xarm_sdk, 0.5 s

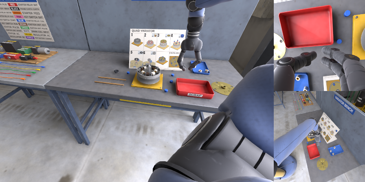R 405 -766 115, -10 2 -99, 89 45 -8, 12, tips 0 -18 174, 15 16 177, -15 16 177. Base. Head -43 39. Camera 115 -66 483, 57 -53 -63, -68 -73 0
arm.set_servo_cartesian([404.9, -765.7, 114.9, -175.1, -3.5, 116.3])
arm.set_gripper_position(64)
arm.move_thumb(0.0, -18.4, 174.2)
arm.move_index(15.2, 15.6, 176.5)
arm.move_middle(-15.2, 15.7, 176.5)
base.move(0.0, 0.0, 0.0)
head.move(-42.9, 38.8)

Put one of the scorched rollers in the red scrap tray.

arm.set_servo_cartesian([455.6, -735.2, 125.1, -173.0, -2.0, 98.0])
arm.set_gripper_position(106)
arm.move_thumb(0.0, -21.6, 177.0)
arm.move_index(15.2, 20.4, 178.6)
arm.move_middle(-15.2, 20.4, 178.6)
base.move(-0.1, 0.0, 0.0)
